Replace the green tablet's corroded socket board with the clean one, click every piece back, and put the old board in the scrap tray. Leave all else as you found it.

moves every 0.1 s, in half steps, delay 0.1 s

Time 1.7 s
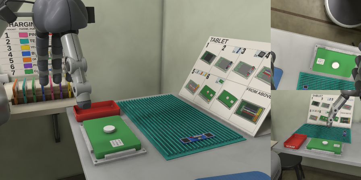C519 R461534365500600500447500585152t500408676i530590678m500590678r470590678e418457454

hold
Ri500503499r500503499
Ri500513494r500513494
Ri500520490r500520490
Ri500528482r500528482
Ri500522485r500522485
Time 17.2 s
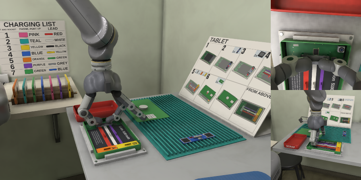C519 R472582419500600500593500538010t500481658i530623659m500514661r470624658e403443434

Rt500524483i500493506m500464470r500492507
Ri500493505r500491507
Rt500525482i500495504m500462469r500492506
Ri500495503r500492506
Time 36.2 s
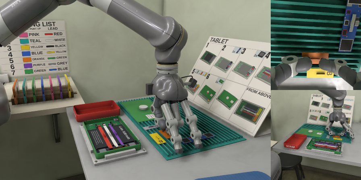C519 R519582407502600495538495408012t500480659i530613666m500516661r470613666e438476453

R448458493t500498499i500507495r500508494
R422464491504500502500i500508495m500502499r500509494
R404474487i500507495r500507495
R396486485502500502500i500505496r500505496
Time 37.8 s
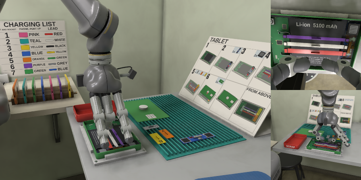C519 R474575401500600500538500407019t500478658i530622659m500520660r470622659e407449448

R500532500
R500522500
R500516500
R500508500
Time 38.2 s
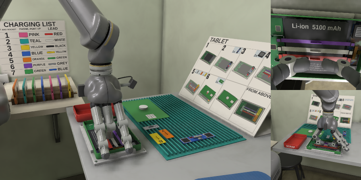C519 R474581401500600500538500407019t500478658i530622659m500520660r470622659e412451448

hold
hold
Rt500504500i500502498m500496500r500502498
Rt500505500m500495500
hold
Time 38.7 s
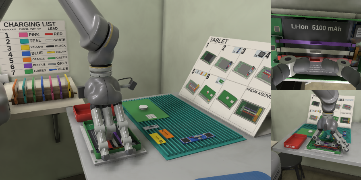C519 R474582401500600500538500407018t500478658i530622659m500520660r470622659e412452449

Rt500499500i500503497m500495500r500503497
Rt500499500m500499500
Rt500506497i500502498m500490495r500502498
Rt500513493i500498501m500482488r500498501
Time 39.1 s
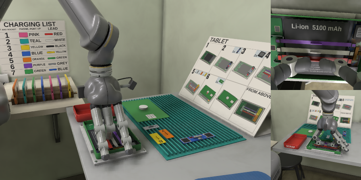C519 R474582401500600500538500407012t500479658i530621660m500515660r470621660e412452449

Rt500518489i500495504m500474482r500495504
Ri500493505r500493505
Rt500518489i500495504m500473482r500495504
Ri500497502r500497502
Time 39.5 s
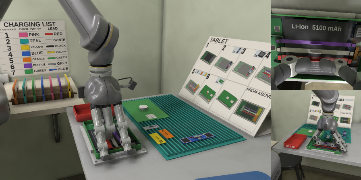C519 R474582401500600500538500407012t500480658i530613667m500515660r470613667e412452448

R500498500i500499500r500499500
R500494500
R500492500
R500488500
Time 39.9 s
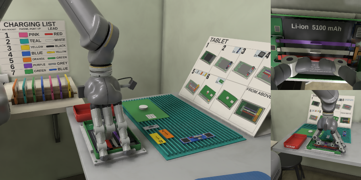C519 R474582401500600500538500407011t500480659i530606671m500515661r470606672e412452448

R500486500
R500490500
R500490500t500519488i500504497m500473480r500505497
R500490500
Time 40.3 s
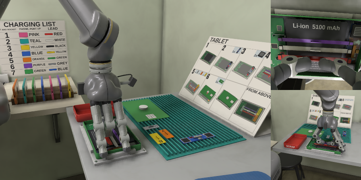C519 R474579401500600500538500407011t500480659i530603673m500515661r470603673e410451448

R500488500
R500488500
R500492500
hold
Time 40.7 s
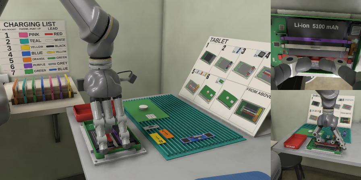C519 R474577401500600500538500407011t500480659i530602674m500515661r470608671e409450448

hold
hold
R504494510t500516490m500477484r500499500
R510488524t500512493i500505497m500482489r500499501
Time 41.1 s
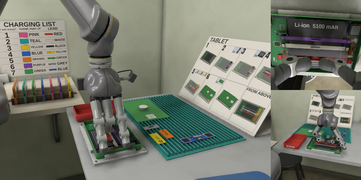C519 R474576401500600500538500407011t500480659i530602674m500515661r470608670e408450448

R517488546498500500500t500509495m500487493
R523492566t500507496m500490494
R531494584498500500500t500506496m500492495r500503498
R535498592498502500500t500505497i500504497m500494496r500503498
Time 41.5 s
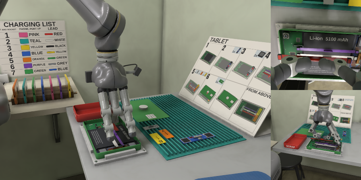C519 R478574413500600499538499407011t500480659i530604673m500515661r470604673e406450452

R537502596498502500500t500504498i500505497m500495497r500504497e495528556
R537506594498502498500i500506496r500506496
R533508590498502498500t500503498i500508494m500496497r500507495
R529510580i500508494r500509494
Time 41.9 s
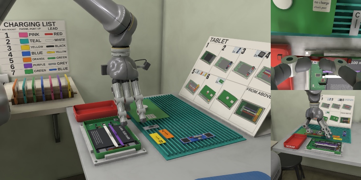C519 R486574434501600497536497407012t500480659i530606671m500515661r470605672e405456464

R525514570500500498500i500508494m500497498r500509494
R523518556498500498500i500509493r500509494
R516522542t500502499i500509493r500506495
R510526528500502500500i500509494r500504496
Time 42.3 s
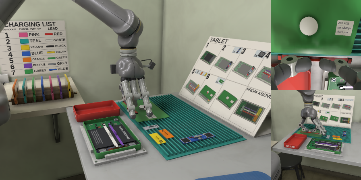C519 R492578448501600495536495407012t500480658i530609669m500516660r470614666e406462472

R506524512r500502498
R502518502i500507494r500498501
R500508500i500503497r500498502
Ri500499500r500498501
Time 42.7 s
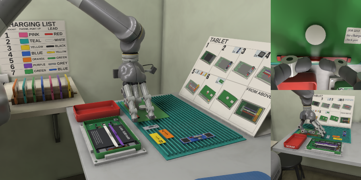C519 R493583450501600495535495406012t500480658i530617664m500516660r470615664e408466475

Ri500498502
hold
Ri500499501m500498499r500501499
Rt500501500i500500499m500499500r500501500
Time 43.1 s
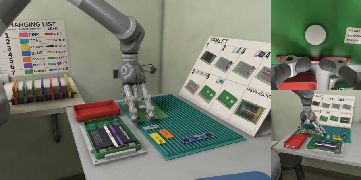C519 R493583450501600495535495406012t500480658i530616665m500516660r470614665e408465475

R500496500t500499500m500501500r500500501
R500484498t500497500m500502500r500499501
R498474494t500496500i500501499m500504500
R492468478502498500500t500498500i500504497m500504500r500504497
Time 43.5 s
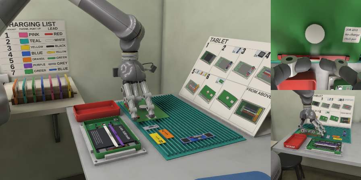C519 R493580450501600495535495406014t500479658i530616664m500517661r470614666e408465474

R486466458i500506496r500508494
R481470436i500506496r500509493
R475480422502500502500i500505496r500506495
R473488412504498502500r500504496
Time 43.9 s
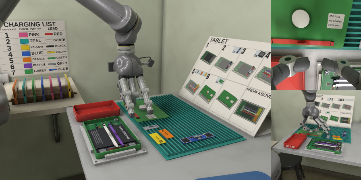C519 R489574439501600496536496407019t500477658i530622659m500520661r470621660e405459468

R473492408i500502498e504476458
R471496410502498502500e506482462
R473498412
R473500412
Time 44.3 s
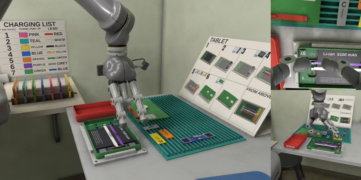C519 R483572420500600499537499407019t500477658i530624657m500520661r470624657e406453458

R475502418502500502500
R481502440
R488502460
R494500482
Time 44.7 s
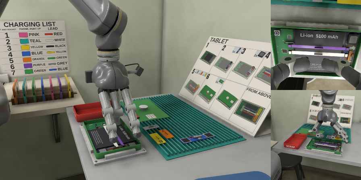C519 R478573404500600500537501407019t500477658i530624657m500520661r470624657e408450450

R498500496500498500500
hold
R500500500
R500502500
R500516500
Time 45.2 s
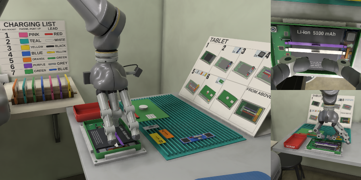C519 R478573403500600501538501408019t500477658i530624657m500520661r470624657e409450448

R500530498498500500500
R500534498
R500532500
R500524500
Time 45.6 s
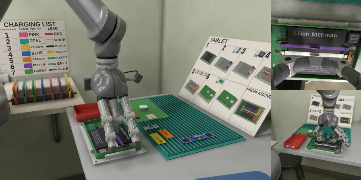C519 R478578402500600500538500408019t500477658i530624657m500520661r470624657e412452449

R500516500
hold
R500502500
hold
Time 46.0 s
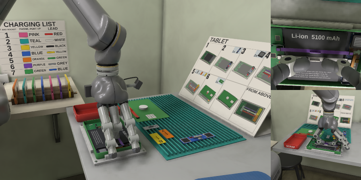C519 R478582402500600500538500408019t500477658i530624657m500520661r470624657e414454450

hold
Rt500505499m500495499
Rm500494499
Rt500505500
Rt500499500m500495500
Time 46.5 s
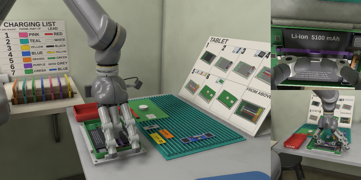C519 R478582402500600500538500408014t500479658i530624657m500517660r470624657e414454450

Rt500502498m500496498
Rt500509495i500495504m500486492r500496504
Rt500516490i500493506m500478485r500493506
Rt500518489i500492506m500475482r500493506
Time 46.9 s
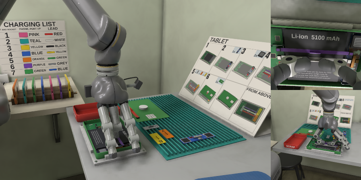C519 R478582402500600500538500408012t500479658i530623658m500515660r470624657e414454450

Rt500519489i500492506m500473482r500492506
Ri500492506r500492506
Ri500492505r500492506
R500498500i500492505r500492505
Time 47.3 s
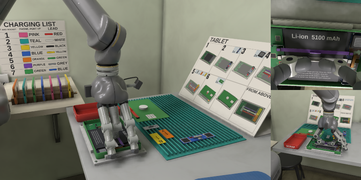C519 R478582402500600500538500408012t500480659i530614665m500515660r470615665e414454450

R500494500i500492505r500492505
R500492500i500492505m500472481r500492505
R500488500i500492505r500492505
R500490500i500491504r500493504
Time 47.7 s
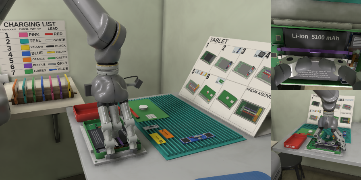C519 R478581402500600500538500408011t500480659i530604671m500515661r470605671e414453450

R500492500
R500492500
R498490502t500519487i500496502m500473481r500498501
R498488502
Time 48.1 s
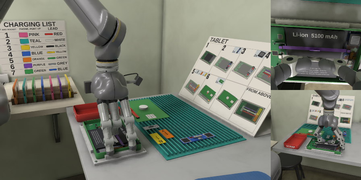C519 R478579402500600500538500407011t500480659i530598674m500515661r470599675e412452449

R500488500
R502492500
R500496500
hold
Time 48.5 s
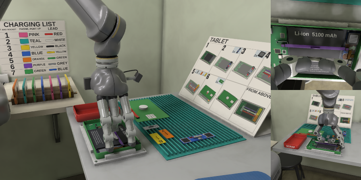C519 R478576402500600500538500408011t500480659i530595676m500515661r470598675e411451449

hold
R504494512t500517488i500499501m500475483r500499500
R510488526t500514491i500498501m500480487r500498501
R517488546t500511493i500497501m500485491r500497501
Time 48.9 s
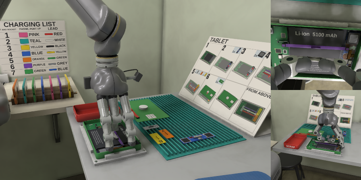C519 R478576403500600500538500408011t500480659i530595676m500515661r470597676e410451449

R525492564498502498500t500508495m500489494r500497501
R531496582t500506495i500499500m500491495e491518550
R535498592498502500500t500505496i500501500m500493496e495524554
R537502594496502500500t500504497i500503499m500494496r500501499
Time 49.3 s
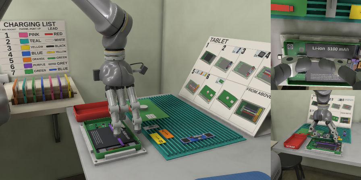C519 R483574417501600499537499407011t500480659i530592677m500515661r470594677e408453457

R537504594i500505498m500495497r500504498
R533508590500502498500t500503498i500507497r500507497
R531512580498502498500i500509495m500496498r500509496
R527514568i500510495r500509495
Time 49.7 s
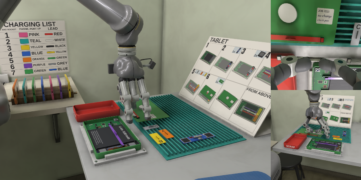C519 R491575437501600496536496407012t500480658i530597675m500515661r470597675e408459467

R523518556500500498500t500503499i500509495r500509495
R516522540i500508496r500508495
R510526528500500498500t500502499i500506496r500507496
R506524514i500505497m500497498r500505497
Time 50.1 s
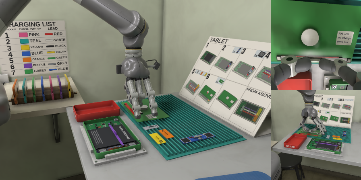C519 R496579450501600495535495406012t500480658i530607670m500515661r470608670e409465474

R502518502i500504497r500504497
R500508498
Ri500502498r500502498
Ri500502499
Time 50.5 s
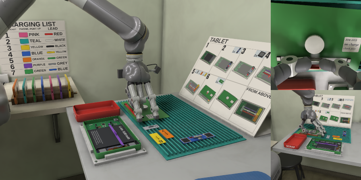C519 R497583452502600495535494406012t500480658i530613666m500516661r470613666e411467475

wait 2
Rt500501500i500499501m500499500
R500496500t500499500i500498501m500501500r500499500
R500486500t500497500i500499500m500502500
R498474496t500496500m500504500
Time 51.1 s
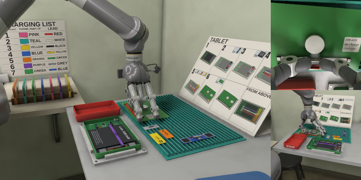C519 R497582452502600495535495406012t500480658i530614666m500516661r470614665e410467475

R492466478t500498500i500505496m500504500r500505497
R486466456502500502500i500508494
R481472436i500509493r500506496
R477478420502498502500i500507495r500507495
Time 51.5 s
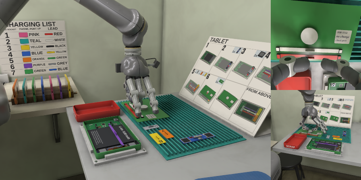C519 R495576447502600495535495406019t500477658i530617663m500519661r470617663e408463471

R473486412502498502500m500500499r500506495e500472460
R471492410502498502500i500502498e502476462
R471496412502498502500i500501499r500501499e504478460
R471498410r500504496e508480458
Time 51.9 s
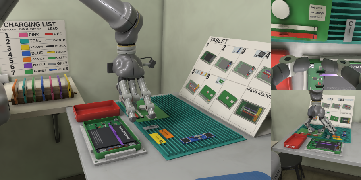C519 R489572428501600497536497407019t500477658i530624658m500520660r470622659e408456462

R473500412502500500500r500505496e510484458
R475502420502498500500e512490462
R481502438502498502500e510494472
R488502460r500501499e508496482
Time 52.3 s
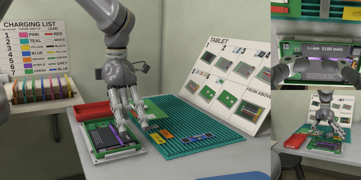C519 R483573410501600500538499407019t500477658i530625657m500520660r470624658e410452453

R494502482
R498500496
hold
R500500500
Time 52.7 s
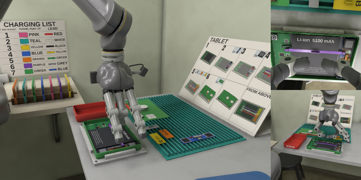C519 R482573404500600500538500407019t500477658i530625657m500520660r470625657e411452450

R500502500
R500516500
R500530498
R500534498
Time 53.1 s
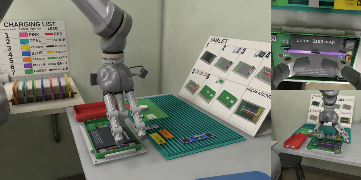C519 R482575404500600500538500407019t500477658i530625657m500520660r470625657e412453450

R500530500
R498524502
R500516500
R500508500
